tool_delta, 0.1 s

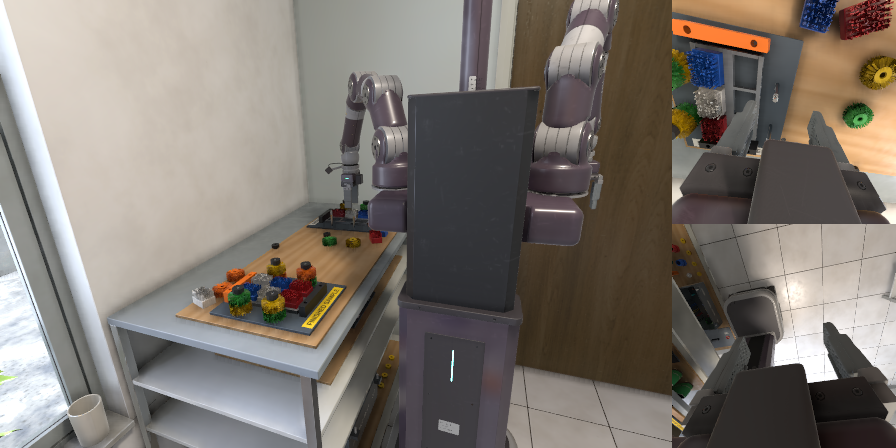R 674 303 1003, 0 100 0, 93 0 -38, 94. L 43 365 1373, -1 100 0, -37 0 -93, 66. Base. Camera 494, -2 31 95, 100 5 0

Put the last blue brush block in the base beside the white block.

R500500500 L546510501500501488500 B500500500
